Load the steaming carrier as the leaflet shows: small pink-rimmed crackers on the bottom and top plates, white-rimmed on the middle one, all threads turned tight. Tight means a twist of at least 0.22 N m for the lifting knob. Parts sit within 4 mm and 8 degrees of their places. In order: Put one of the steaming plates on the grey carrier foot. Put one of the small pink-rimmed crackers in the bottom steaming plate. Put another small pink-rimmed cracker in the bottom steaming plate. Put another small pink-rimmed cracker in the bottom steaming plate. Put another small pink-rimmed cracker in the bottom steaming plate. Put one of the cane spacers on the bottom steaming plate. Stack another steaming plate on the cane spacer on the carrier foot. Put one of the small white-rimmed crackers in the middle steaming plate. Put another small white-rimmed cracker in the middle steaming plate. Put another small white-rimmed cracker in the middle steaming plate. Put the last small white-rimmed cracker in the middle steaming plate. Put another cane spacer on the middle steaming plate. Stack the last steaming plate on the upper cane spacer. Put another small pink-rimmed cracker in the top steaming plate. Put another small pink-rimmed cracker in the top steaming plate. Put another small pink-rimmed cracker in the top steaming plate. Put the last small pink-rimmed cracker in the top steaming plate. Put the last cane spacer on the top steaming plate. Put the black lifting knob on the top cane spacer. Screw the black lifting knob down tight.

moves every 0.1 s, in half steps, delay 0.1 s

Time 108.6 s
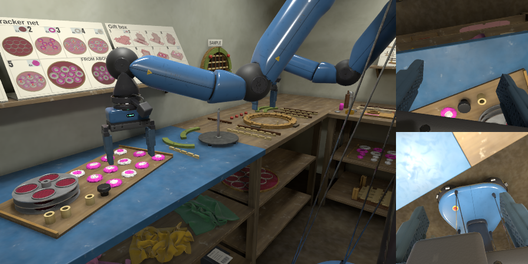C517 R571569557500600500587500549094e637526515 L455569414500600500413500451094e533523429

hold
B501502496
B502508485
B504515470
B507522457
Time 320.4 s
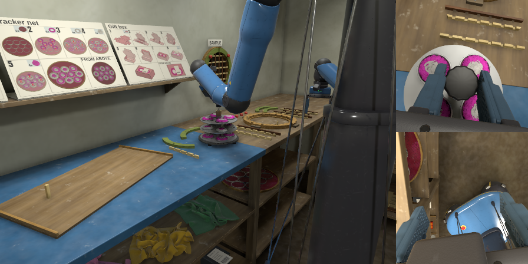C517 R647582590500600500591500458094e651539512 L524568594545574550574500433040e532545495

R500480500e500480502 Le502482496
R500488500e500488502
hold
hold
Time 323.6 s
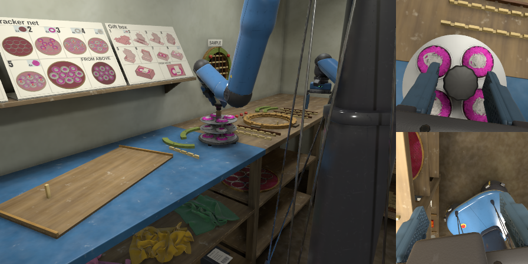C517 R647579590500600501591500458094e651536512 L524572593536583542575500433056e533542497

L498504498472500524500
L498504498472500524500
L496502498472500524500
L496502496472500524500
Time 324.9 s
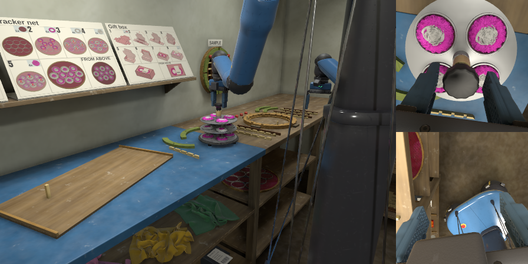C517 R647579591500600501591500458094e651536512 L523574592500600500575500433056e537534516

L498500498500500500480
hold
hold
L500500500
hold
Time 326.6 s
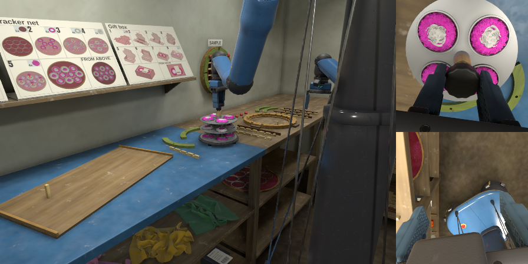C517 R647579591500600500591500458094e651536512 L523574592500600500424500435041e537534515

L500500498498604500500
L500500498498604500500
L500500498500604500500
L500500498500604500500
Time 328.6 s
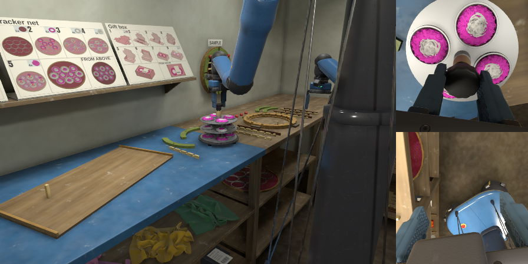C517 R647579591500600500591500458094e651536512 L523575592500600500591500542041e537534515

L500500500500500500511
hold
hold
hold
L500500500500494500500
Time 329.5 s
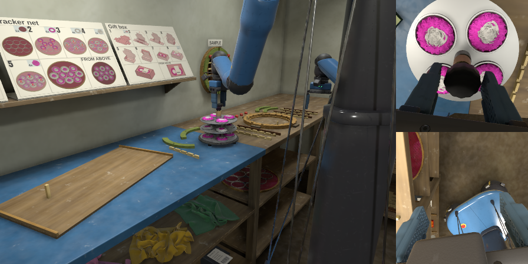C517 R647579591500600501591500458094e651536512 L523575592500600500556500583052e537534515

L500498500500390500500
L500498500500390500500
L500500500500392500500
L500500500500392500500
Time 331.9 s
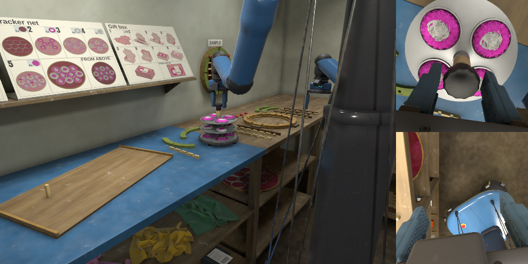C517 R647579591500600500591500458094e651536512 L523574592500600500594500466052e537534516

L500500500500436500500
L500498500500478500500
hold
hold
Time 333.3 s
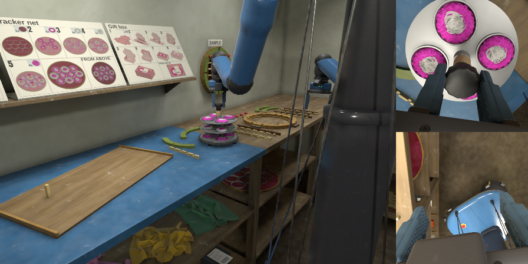C517 R647579591500600501591500458094e651536512 L523575592500600500598500480041e537534515

L500500500500608500500
L500500500500608500500
L502500500500608500500
L502500500500610500500
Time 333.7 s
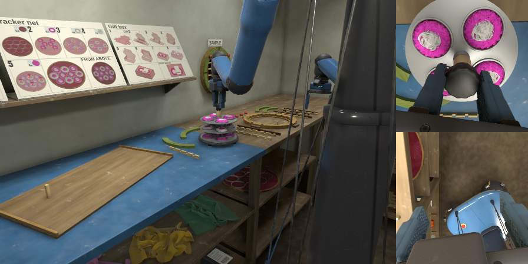C517 R647579591500600501591500458094e651536512 L523575592500600500544500410041e537534515

L502500500500610500500
L500500498500610500500
L500500498500608500500
L502500498500608500500
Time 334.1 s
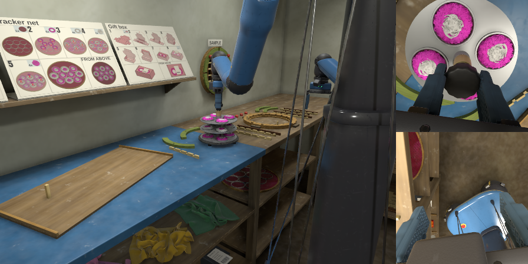C517 R647579591500600500591500458094e651536512 L523575592500600500463500407041e537534515

L502500498500610500500
L502500498500610500500
L500500498498608500500
L500500498498608500500
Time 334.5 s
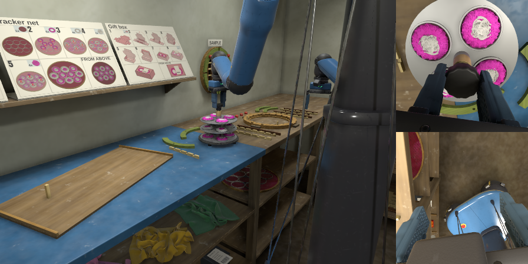C517 R647579591500600500591500458094e651536512 L523575592500600500411500455041e537534515

L500500498500610500500
L500500498500610500500
L500500498500610500500
L500500498500608500500
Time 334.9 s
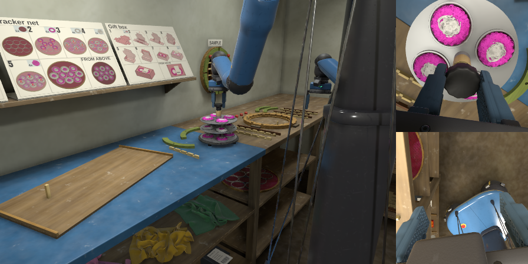C517 R647579591500600500591500458094e651536512 L523575592500600500406500535041e537534515

L500500498500608500500
L500500498500610500500
L500500498500610500500
L500500498500608500500
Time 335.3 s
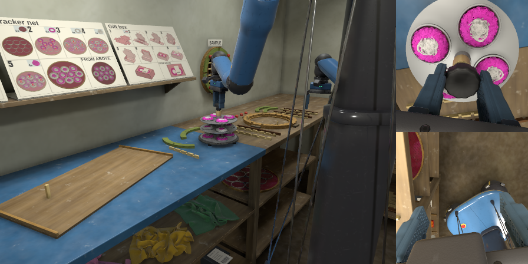C517 R647579591500600500591500458094e651536512 L523575592500600500463500593041e537534515

L500500498500608502500
L500500500500610502500
L500500500500610500500
L500500500500608500500
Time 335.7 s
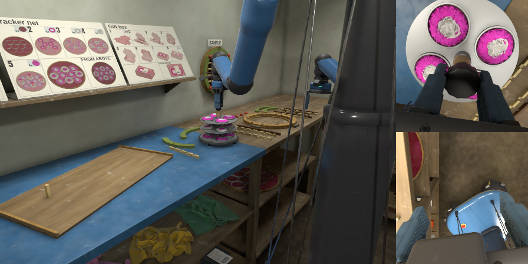C517 R647579591500600500591500458094e651536512 L523575592499600500543500590041e537534515

L500500500498602500500
L500500500498564500500
L500500500500522500500
hold
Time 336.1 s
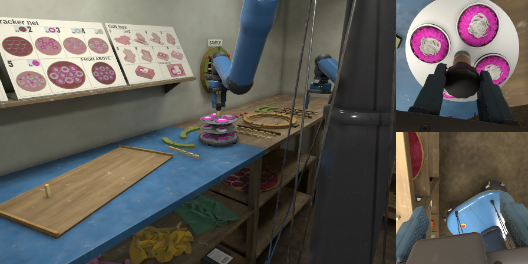C517 R647579591500600501591500458094e651536512 L523575592500600500590500543041e537534515

hold
L500500500500500500511
hold
hold
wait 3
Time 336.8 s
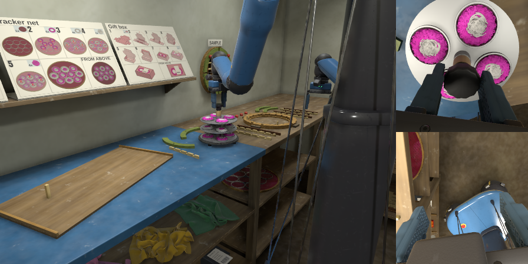C517 R647579591500600500591500458094e651536512 L523575592500600500591500542052e537534515

L500498498500474500500
L500498498500430500500
L500500500500402500500
L500500500500394500500
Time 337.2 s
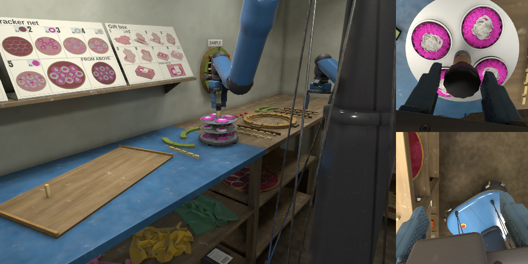C517 R647579591500600500591500458094e651536512 L523575592500600500571500570052e537534515

L500498500500392500500
L500500500500390502500
L500500500500390502500
L500498498500392500500
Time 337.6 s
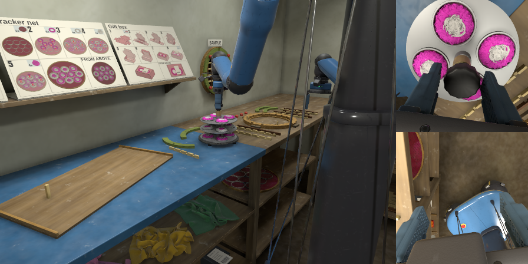C517 R647579591500600500591500458094e651536512 L523575592499600500497500600052e537534516

L500498498500392500500
L500500500500390500500
L500500500500390500500
L500500500500392500500
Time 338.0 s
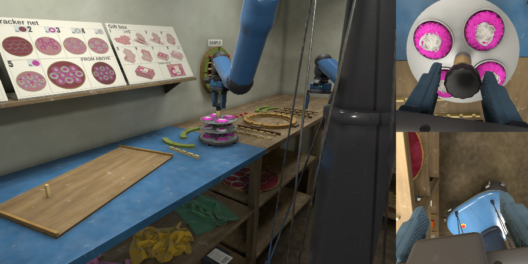C517 R647579591500600501591500458094e651536512 L523575592500600499432500573052e537534516

L500500500500392500500
L500498500500392500500
L500498498500390500500
L500500498502390500500
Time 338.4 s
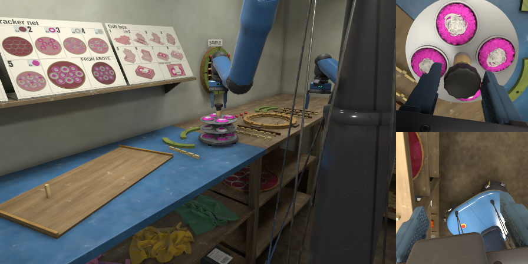C517 R647579591500600500591500458094e651536512 L523575592500600499400500500052e537534516

L500500500502392500500
L500500500500392500500
L500498500500390500500
L500498500500392500500
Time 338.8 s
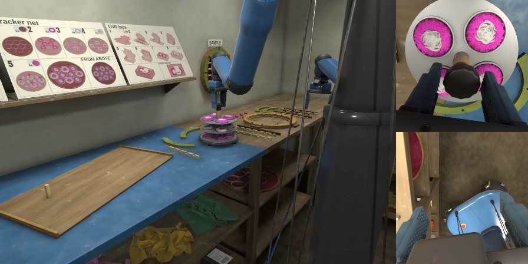C517 R647579591500600501591500458094e651536512 L523575592500600500433500426052e537534515

L500500500500392500500
L500500500500390500500
L500500500500390500500
L500498500500392500500
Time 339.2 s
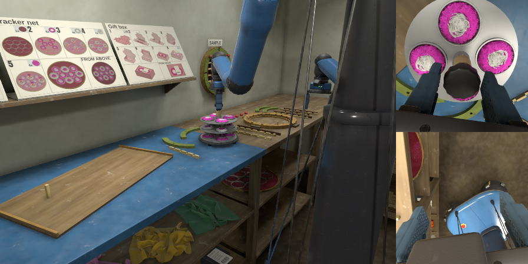C517 R647579591500600500591500458094e651536512 L523575592500600500520500402052e537534516

L500498500502392500500
L500500498502392500500
L500500498500392500500
L500498500500390500500
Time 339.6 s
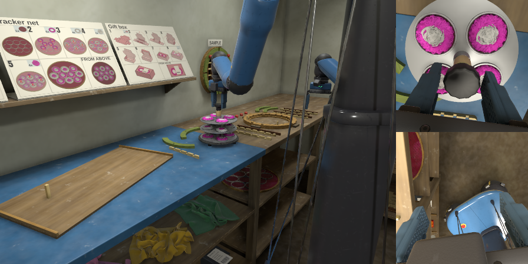C517 R647579591500600500591500458094e651536512 L523575592500600501585500448052e537534515

L500498500500416500500
L500500500500460500500
hold
hold
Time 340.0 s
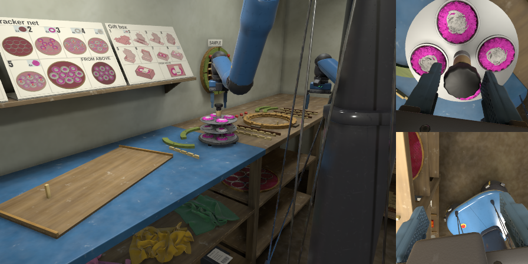C517 R647579591500600500591500458094e651536512 L523575592500600500600500494052e537534515

L500500500500500500485
hold
hold
hold
L500498498
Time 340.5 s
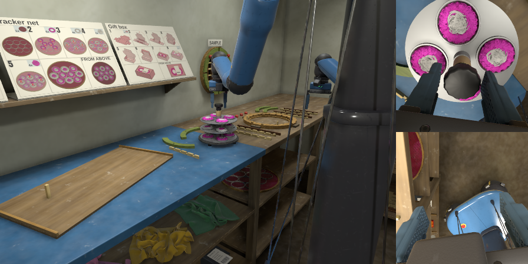C517 R647579591500600500591500458094e651536512 L523575592500600500600500495050e537534515

hold
L500498498500508500500
L500498498500546500500
L500498498500588500500
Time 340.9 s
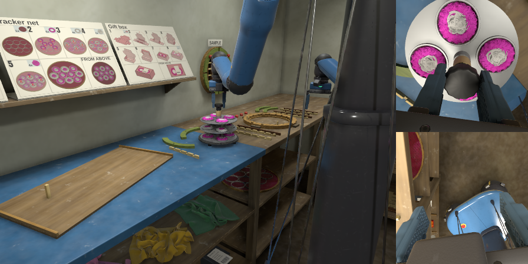C517 R647579591500600500591500458094e651536512 L523575592500600500599500488041e537534515

L500498498500606500500
L500498498500608500500
L500498498500608500500
L500498498500610500500
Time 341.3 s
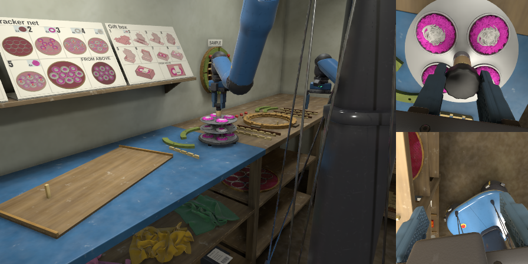C517 R647579591500600500591500458094e651536512 L523575592500600500561500421041e537534515

L500498498500610500500
L500498498500608500500
L500498500500608500500
L500498500500610500500
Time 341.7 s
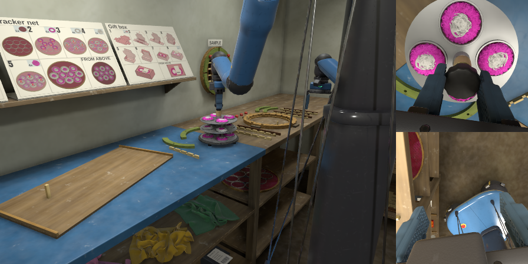C517 R647579591500600500591500458094e651536512 L523575592500600500483500401041e537534515

L500498500500610500500
L500498500500608500500
L500498498500608500500
L500498498500610500500
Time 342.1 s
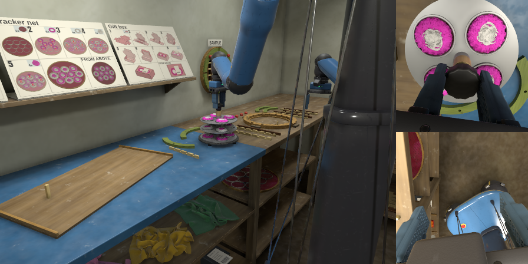C517 R647579591500600500591500458094e651536512 L523575592501600500422500437041e537534515

L500498500500610500500
L500498500500610500500
L500498500500608500500
L500498500500608500500
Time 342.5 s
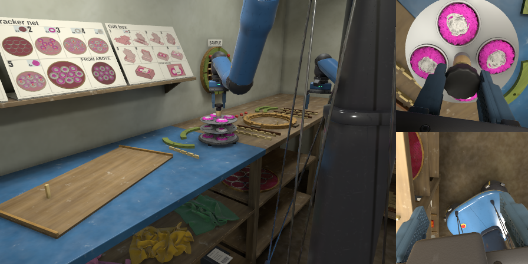C517 R647579591500600500591500458094e651536512 L523575592500600500401500515041e537534516

L500498500500610500500
L500498500500610500500
L500498500500608500500
L500498500500608500500
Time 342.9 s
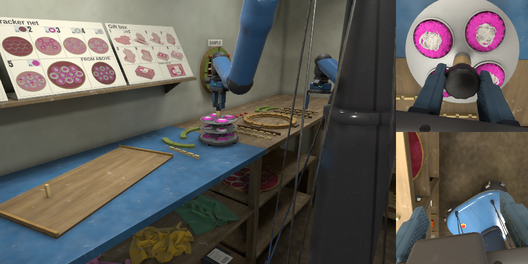C517 R647579591500600500591500458094e651536512 L523575592500600500453500588041e537534515

L500498498500610500500
L500498498500610500500
L502498498500608500500
L502498498500608500500
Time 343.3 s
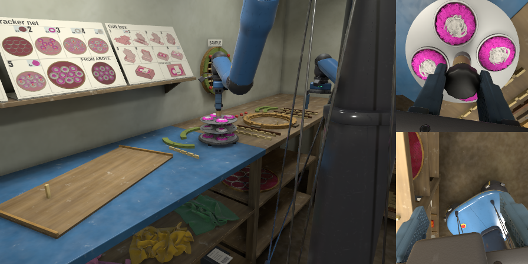C517 R647579591500600500591500458094e651536512 L523575592500600500533500594041e537534515

L502498498500610500500
L500498498500602500500
L500498498500564500500
hold
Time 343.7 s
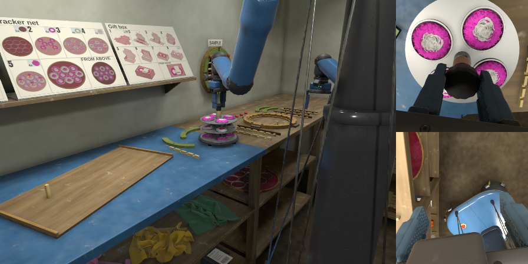C517 R647579591500600500591500458094e651536512 L523575592500600501589500545041e537534515

hold
hold
L500498498500500500511
hold
hold
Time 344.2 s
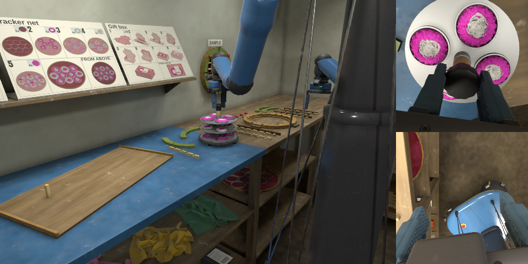C517 R647579591500600500591500458094e651536512 L523575592500600501591500542041e537534515

hold
L500500500
hold
L500500500500476500500
L500500500500432500500
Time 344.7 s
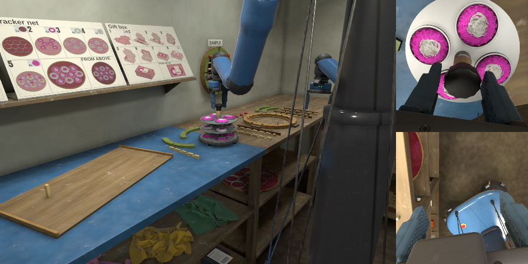C517 R647579591500600500591500458094e651536512 L523575592500600501590500544052e537534515

L500498500500402500500
L500498500500392500500
L500500498500390500500
L500500498500390500500
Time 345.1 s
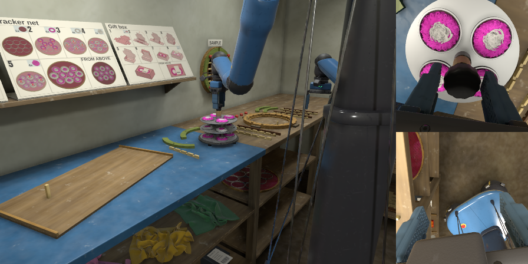C517 R647579591500600500591500458094e651536512 L523575592500600500547500588052e537534515

L500500500500392500500
L500498500500392500500
L500498500500392500500
L500500500500392500500
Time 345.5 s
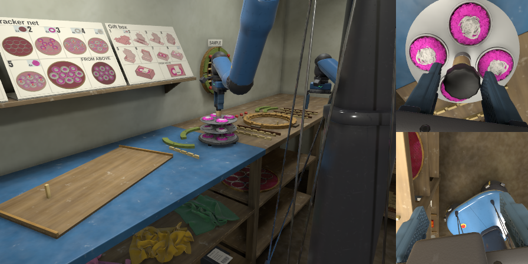C517 R647579591500600500591500458094e651536512 L523575592500600500457500590052e537534515

L500500500500390500500
L500500500500390500500
L502498498500392500500
L502498498500392500500
